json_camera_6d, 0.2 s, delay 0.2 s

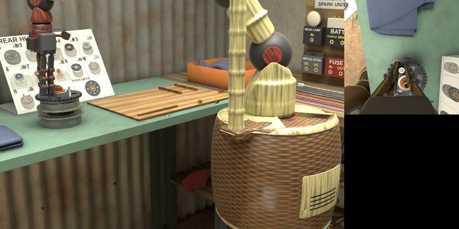R -408 -83 1538, -2 97 25, -66 -20 73, 18. Base. Camera 1306, -1 -96 -27
{"arm": {"position": [-0.408, -0.083, 1.538], "rotation": [-0.751, 0.152, -0.642, -0.660, -0.197, 0.725], "gripper": 0.018}, "base": [0.000, 0.000, 0.000]}

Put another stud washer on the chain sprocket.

{"arm": {"position": [-0.408, -0.075, 1.540], "rotation": [-0.753, 0.193, -0.629, -0.658, -0.194, 0.728], "gripper": 0.016}, "base": [0.000, 0.000, 0.000]}
